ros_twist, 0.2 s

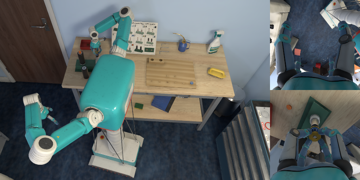R 288 -464 195, 0 1 -100, 0 100 1, 26, tips 0 -19 122, 19 0 123, 0 20 123, -20 0 123. L 291 308 392, 0 1 -100, 1 -100 -1, 126, tips 0 73 123, 73 0 123, 0 -73 123, -73 0 123. Base. Camera -327 734 1552, 12 -55 -83, -97 -26 3

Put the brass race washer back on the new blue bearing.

right_twist: {linear: {x: 0.001, y: 0.002, z: -0.005}, angular: {x: 0.00, y: 0.00, z: 0.00}}
right_gripper: {position: 0.023}
right_thumb: {thumb_x: 0.000, thumb_y: 0.000, thumb_z: 0.000}
right_index: {index_x: 0.000, index_y: 0.000, index_z: 0.000}
right_middle: {middle_x: 0.000, middle_y: 0.000, middle_z: 0.000}
right_ring: {ring_x: 0.000, ring_y: 0.000, ring_z: 0.000}
left_twist: {linear: {x: 0.000, y: 0.000, z: 0.000}, angular: {x: 0.00, y: 0.00, z: 0.00}}
left_gripper: {position: 0.126}
left_thumb: {thumb_x: 0.000, thumb_y: 0.000, thumb_z: 0.000}
left_index: {index_x: 0.000, index_y: 0.000, index_z: 0.000}
left_middle: {middle_x: 0.000, middle_y: 0.000, middle_z: 0.000}
left_ring: {ring_x: 0.000, ring_y: 0.000, ring_z: 0.000}
cmd_vel: {linear: {x: 0.000, y: 0.000}, angular: {z: 0.00}}
